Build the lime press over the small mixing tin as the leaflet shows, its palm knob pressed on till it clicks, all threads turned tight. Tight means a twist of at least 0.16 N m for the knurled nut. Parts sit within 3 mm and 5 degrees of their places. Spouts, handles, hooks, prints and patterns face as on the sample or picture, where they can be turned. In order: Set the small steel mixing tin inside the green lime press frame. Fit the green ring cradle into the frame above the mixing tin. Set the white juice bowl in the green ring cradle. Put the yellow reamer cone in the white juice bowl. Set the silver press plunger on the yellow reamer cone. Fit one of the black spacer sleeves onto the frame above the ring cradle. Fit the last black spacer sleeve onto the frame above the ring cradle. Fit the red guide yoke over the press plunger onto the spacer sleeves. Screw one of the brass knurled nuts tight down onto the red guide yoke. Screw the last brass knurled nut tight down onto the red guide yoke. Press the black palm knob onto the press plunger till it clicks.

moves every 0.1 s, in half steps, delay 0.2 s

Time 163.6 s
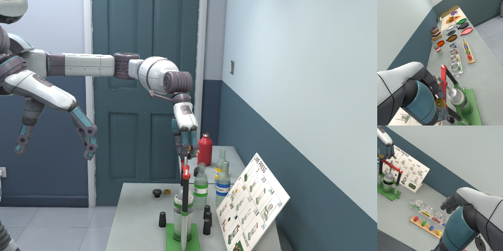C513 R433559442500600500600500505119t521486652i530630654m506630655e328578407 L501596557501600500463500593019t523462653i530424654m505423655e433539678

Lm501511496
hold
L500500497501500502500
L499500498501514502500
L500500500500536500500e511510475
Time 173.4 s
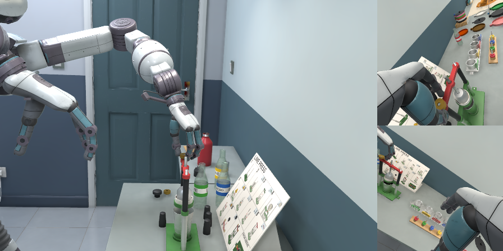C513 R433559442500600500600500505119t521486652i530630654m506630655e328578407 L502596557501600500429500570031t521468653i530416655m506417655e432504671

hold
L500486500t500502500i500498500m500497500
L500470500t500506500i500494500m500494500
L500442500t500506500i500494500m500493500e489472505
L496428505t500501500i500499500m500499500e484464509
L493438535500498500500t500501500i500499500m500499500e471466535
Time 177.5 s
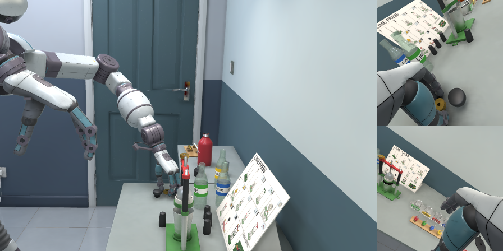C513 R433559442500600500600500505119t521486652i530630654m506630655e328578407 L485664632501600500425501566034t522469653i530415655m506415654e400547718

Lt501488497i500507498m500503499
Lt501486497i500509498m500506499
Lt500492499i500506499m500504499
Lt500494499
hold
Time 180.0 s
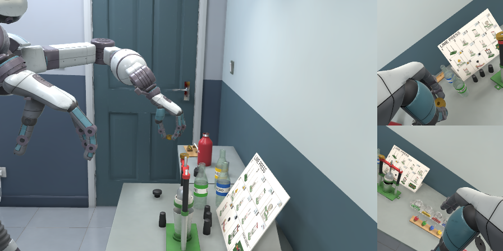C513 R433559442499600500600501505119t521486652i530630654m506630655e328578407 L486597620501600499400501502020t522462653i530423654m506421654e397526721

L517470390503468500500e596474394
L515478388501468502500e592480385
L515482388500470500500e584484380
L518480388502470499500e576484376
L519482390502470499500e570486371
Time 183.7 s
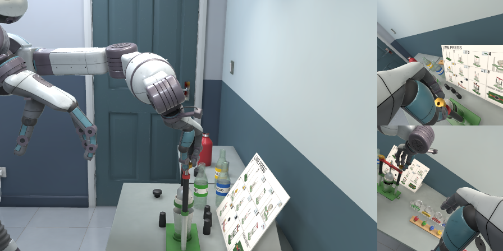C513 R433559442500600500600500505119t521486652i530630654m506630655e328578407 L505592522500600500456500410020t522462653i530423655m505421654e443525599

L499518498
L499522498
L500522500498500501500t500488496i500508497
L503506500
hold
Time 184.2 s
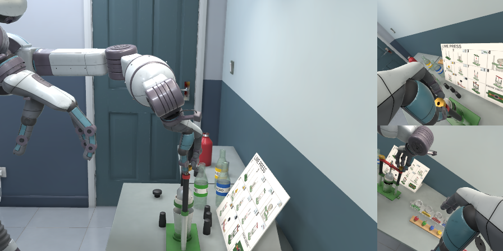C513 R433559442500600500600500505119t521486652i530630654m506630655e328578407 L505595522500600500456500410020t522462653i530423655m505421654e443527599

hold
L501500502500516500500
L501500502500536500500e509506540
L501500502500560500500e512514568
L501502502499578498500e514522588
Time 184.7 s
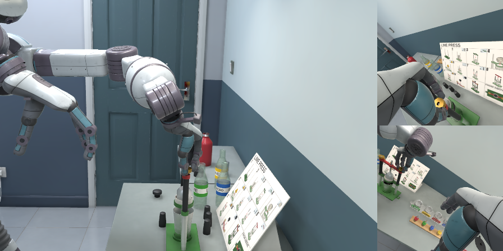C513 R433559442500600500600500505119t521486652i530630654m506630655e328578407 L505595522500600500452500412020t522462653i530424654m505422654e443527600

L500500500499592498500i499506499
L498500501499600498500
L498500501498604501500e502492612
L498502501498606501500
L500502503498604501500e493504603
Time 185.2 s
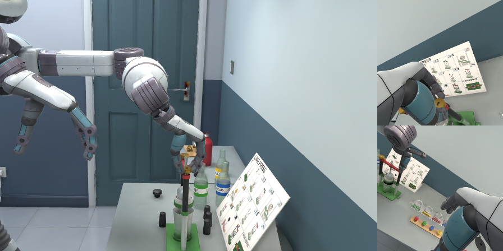C513 R433559442500600500600500505119t521486652i530630654m506630655e328578407 L505595521501600501407501462020t521463653i530424654m505422654e446529621

L500500503497600500500
L500500503496592501500e491516573
L500502503497584502500
L500502503497578502500
L501500502498574501500
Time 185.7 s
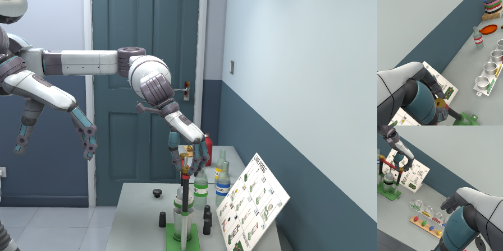C513 R433559442500600500600500505119t521486652i530630654m506630655e328578407 L504595522501600501412500548020t522463653i529424654m505422654e444530644

L502500503498572501500e497534510
L502500503498570501500
L502502503498570501500
L501502502498572501500
L502500503498576501500
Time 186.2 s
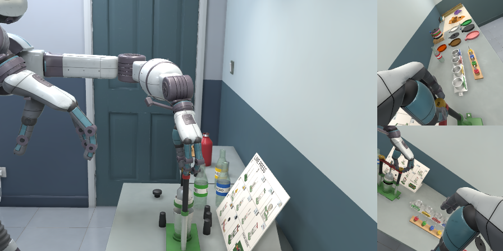C513 R433559442500600500600500505119t521486652i530630654m506630655e328578407 L503595522501600500460500591020t522463653i529423654m505422654e444538648

L502502503500582500500
L501502502501580502500
L503500500501564502500t499488497i500507497
L502500499501544502500
hold
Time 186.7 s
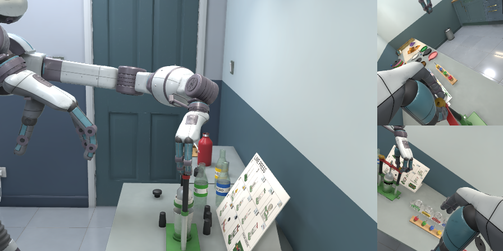C513 R433559442500600500600500505119t521486652i530630654m506630655e328578407 L503596523501600499525500597020t522462653i529423655m505421654e445549635

L500500500502508499500
hold
hold
Lt499493498i500504499m501503499
L500502497501496502500t500499500i500501500m500501500
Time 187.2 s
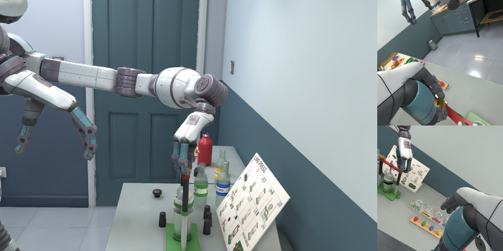C513 R433559442500600500600500505119t521486652i530630654m506630655e328578407 L503596523501600499544500590020t521462653i530423654m505422654e445549628

L500502497500482500500t500501500i500499500m500499500
L500500497500464500500e499498543
L500502500500442500500t500500499i500498500m500498500
L500500497500426500500i500498500m500498500e494480578
L500500497497420500500t500503500i500496500m500496500e493458576
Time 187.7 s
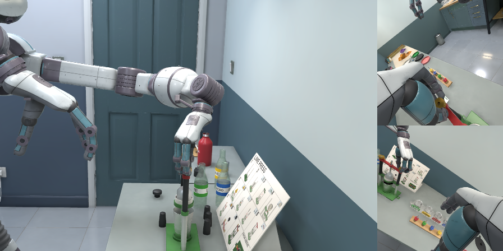C513 R433559442500600500600500505119t521486652i530630654m506630655e328578407 L503596523501600500528499596023t522465653i530422654m505421654e445549632

L500498497497424500500i500496500
L499498498497428500500t500503500e495442545
L499502498497430500500t500501500i500499500m500499500
L500500497499430498500m500499500e499478516
L500498497499430498500i500499500e498526501
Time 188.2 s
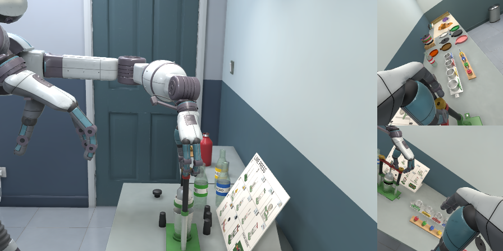C513 R433560442499600500600501505119t521486652i530630654m506630655e328578407 L503596522500600500462500593031t522468653i530417654m505417654e444539647

L500502497500424500500t500501500e499562486
L504500499500416500500
L505500496502408499500
L505498496503400498500i500499500
L502500496502394499500
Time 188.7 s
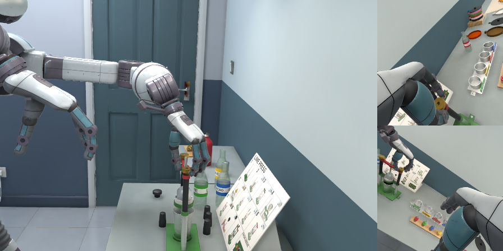C513 R433559442499600500600501505119t521486652i530630654m506630655e328578407 L504596522500600499412500548032t522469653i530416654m505416654e444543646

L503502498503392500500e509500395
L503502500503392500500
L503500500506392501500e500476380
L501502502506392501500e495456376
L501496502506392501500e487454376
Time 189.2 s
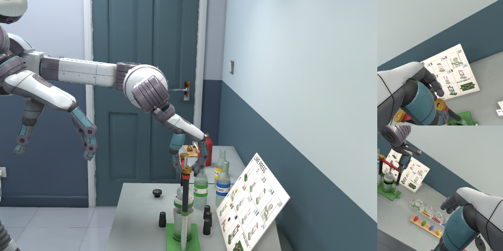C513 R433559442499600500600501505119t521486652i530630654m506630655e328578407 L505596522500600497409499458033t522469653i530415654m505416654e446543625

L500498503504394502500e481474381
L500500503504400502500e477466386
L500498503504414502500t500498500i500501500m500503500e475454400
L500496503503434500500t500495500i500504500m500504500e476458421
L498494501501458502500t500492500i500508500m500504500e481470447
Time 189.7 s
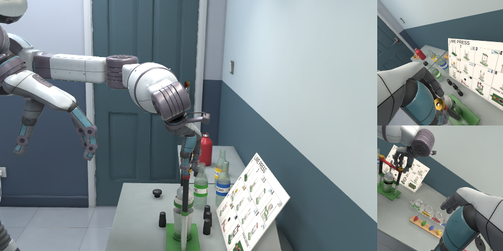C513 R433559442499600500600501505119t521486652i530630654m506630655e328578407 L506596522501600499478499403033t522469653i530415654m505416654e443535597

L498498501501480502500t500497500i500503500m500505500
L498502501t500503500i500503500m500505500
Lt499500500i500499500m501500500
L501500502500510500500t500494499i499503500m501500500
L500500500500524500500t500491499m501501499
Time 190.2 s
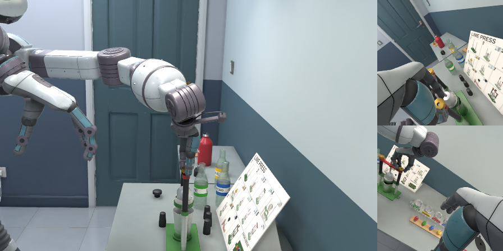C513 R433559442500600500600500505119t521486652i530630654m506630655e328578407 L505595523501600500504500400025t522466653i530421654m505422655e439529585

L499500498500546500500t501494499m500501499e514496547
L499500498500570500500t500494499i500502499m500502499
L500500500500588500500t500494498i500503498m500503498e523498594
L500500500500600500500t500492498i500504498m500504498e524512609
L497502500498606501500t500491497i500504499e522526620
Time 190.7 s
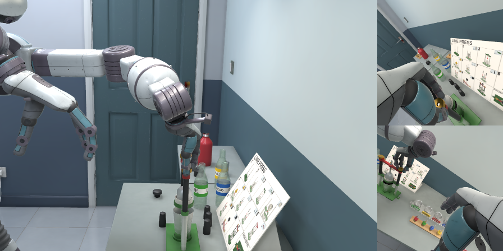C513 R433559442500600500600500505119t521486652i530630654m506630655e328578407 L505595522501600500466500406022t522464653i529423654m506420654e441527593

L497500500497608500500t500489497m500504499e515528624
L498500501497608500500i500504499
L498498501497608500500t499488497i500505499m500505499
L497500502498608501500e497502613
L498500504498608501500
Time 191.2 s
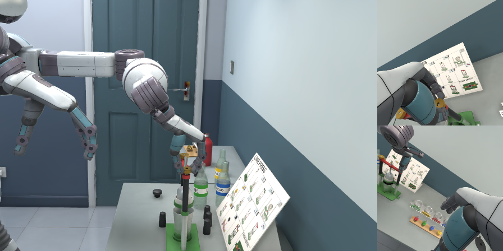C513 R433559442500600500600500505119t521486652i530630654m506630655e328578407 L505596521501600501404501472020t523463653i530424653m506421654e446531622

L498500504497602500500e491512590
L501500504496592501500
L501500504497584502500
L501500504497578502500e495522533
L502500503498572501500
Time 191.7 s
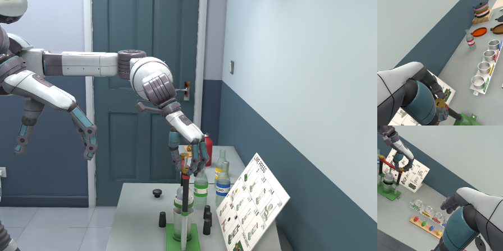C513 R433559442500600500600500505119t521486652i530630654m506630655e328578407 L504596522501600501417500556020t523463653i530424654m505421654e444533644

L502500503498570501500
L502500503498570501500
L502500503497572502500
L502500503498572501500
L504500502500576503500t497489497m501505498
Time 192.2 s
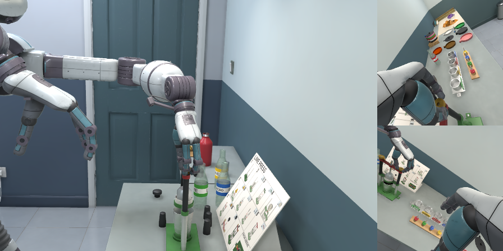C513 R433559442500600500600500505119t521486652i530630654m506630655e328578407 L503596522502600501462500592020t523463653i530424654m505421654e443540648

L504500502501580502500
L504500502501576502500
L503500500501562502500
L503500500501540502500
L503500500501518502500
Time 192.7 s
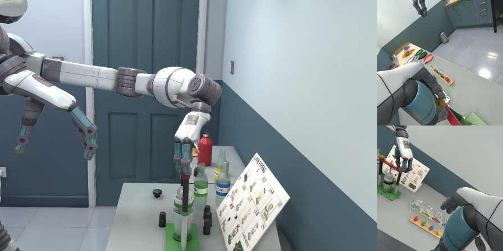C513 R433559442500600500600500505119t521486652i530630654m506630655e328578407 L503596523501600499527500596020t523462653i530424654m506421654e445550634

hold
L502500499
hold
Lt499495499i500503499m500503499
Lt501500500i500500501m500501500
L502500499500490500500t500501500i500499500m500499500
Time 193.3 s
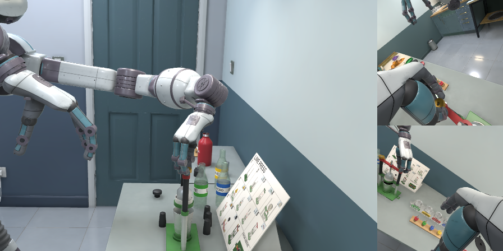C513 R433559442500600500600500505119t521486652i530630654m506630655e328578407 L503596523500600500544500590020t522462653i530424654m506421654e445550627

L502500499500474500500i500499500
L502502499500454500500t499500500i500499500m500498500e498498556
L502500499500432500500t499501500i500498500m500498500
L500498497500420500500t499503500i500496500m500496500e494468581
L499500498497422500500i500496500e494452571
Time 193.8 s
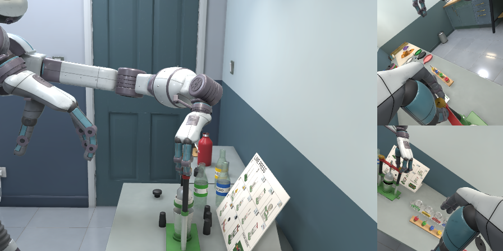C513 R433559442500600500600500505119t521486652i530630654m506630655e328578407 L504596523501600500522499597024t523465653i530422654m506419654e445550633

L500498497497426500500i500496500
L499502496497428500500i500499500
L499500496499430498500i500499500e497484520
L500500497499430498500t499501500i500499500e497524510
L502500499499428498500i500498500
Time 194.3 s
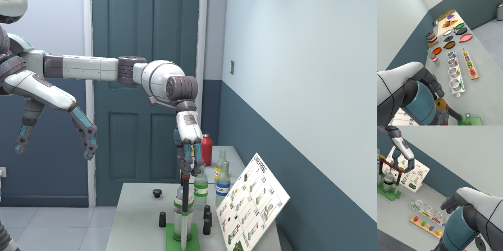C513 R433559442500600500600500505119t521486652i530630654m506630655e328578407 L504596522500600500457500590031t522467653i530417654m506416654e444539648

L503502498500424500500
L503496498502420499500t500501500
L502500496502410499500
L502500496502400499500
L505500496502394499500e510496404
